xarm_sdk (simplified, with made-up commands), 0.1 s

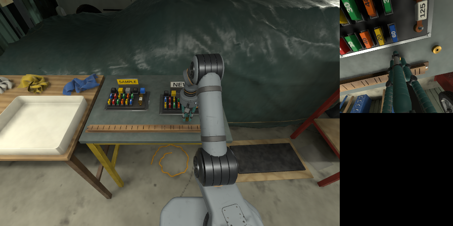R 624 68 19, -1 0 -100, 51 -86 0, 24. Base. Head 0 49. Camera 18 169 755, 66 0 -75, 0 -100 0
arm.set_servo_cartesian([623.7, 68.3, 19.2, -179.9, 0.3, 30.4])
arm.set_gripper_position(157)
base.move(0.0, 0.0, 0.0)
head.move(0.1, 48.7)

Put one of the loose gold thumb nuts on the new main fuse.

arm.set_servo_cartesian([623.7, 68.3, 28.2, -179.9, 0.3, 30.4])
arm.set_gripper_position(120)
